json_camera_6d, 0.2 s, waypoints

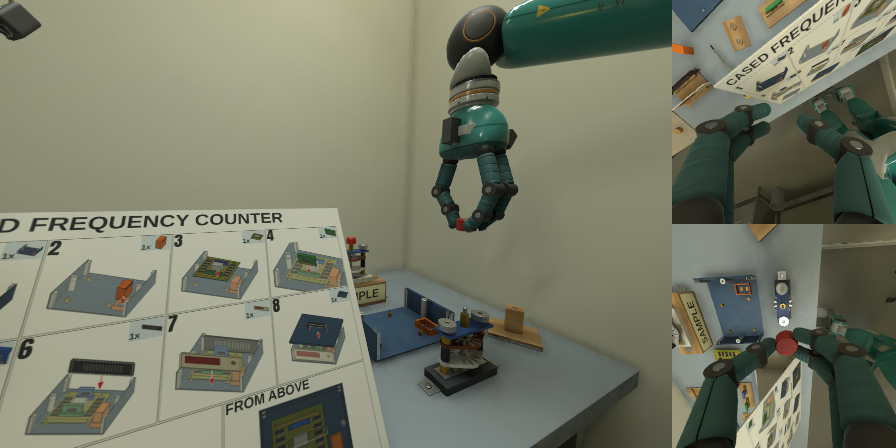R 186 -8 323, 0 99 11, 38 10 -92, 16, tips 0 -16 145, 12 17 146, -12 17 147. L -296 -55 139, -1 99 10, 97 3 -24, 29, tips 0 23 145, 12 -22 147, -12 -23 146. Base. Camera 278, 0 -99 -11
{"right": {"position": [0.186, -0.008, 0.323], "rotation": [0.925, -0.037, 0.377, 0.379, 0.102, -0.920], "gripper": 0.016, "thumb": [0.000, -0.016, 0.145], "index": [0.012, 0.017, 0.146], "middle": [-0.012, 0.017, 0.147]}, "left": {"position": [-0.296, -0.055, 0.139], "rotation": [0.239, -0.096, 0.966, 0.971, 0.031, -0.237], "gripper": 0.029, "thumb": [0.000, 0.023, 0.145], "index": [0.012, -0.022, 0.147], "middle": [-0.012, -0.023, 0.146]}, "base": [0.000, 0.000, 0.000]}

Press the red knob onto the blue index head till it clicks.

{"right": {"position": [0.186, 0.010, 0.325], "rotation": [0.925, -0.037, 0.377, 0.379, 0.102, -0.920], "gripper": 0.001, "thumb": [0.000, -0.001, 0.139], "index": [0.012, 0.005, 0.141], "middle": [-0.012, 0.004, 0.143]}, "left": {"position": [-0.296, -0.055, 0.139], "rotation": [0.239, -0.096, 0.966, 0.971, 0.031, -0.237], "gripper": 0.029, "thumb": [0.000, 0.023, 0.145], "index": [0.012, -0.022, 0.147], "middle": [-0.012, -0.023, 0.146]}, "base": [0.000, 0.000, 0.000]}
